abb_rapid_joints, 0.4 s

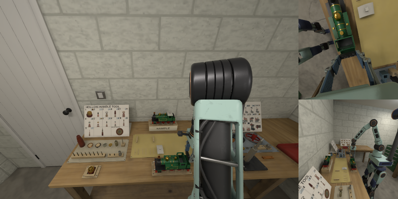R joints -4 23 -28 124 18 36 53, 395 -136 149, 1 0 -100, 100 1 1, 60. Torso joints 453. Base. Camera 10 132 761, 88 -3 -48, -3 -100 0
MoveAbsJ [-4.1,23.0,-27.9,124.4,18.2,35.9,52.9], vmax, fine, tool0;
g_MoveTo 59.5;
Set_torso [452.8];
Set_base [0.0,0.0,0.0];

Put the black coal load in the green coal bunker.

MoveAbsJ [-2.9,25.7,-26.5,124.5,20.0,34.0,51.6], vmax, fine, tool0;
g_MoveTo 49.1;
Set_base [0.2,0.1,0.0];
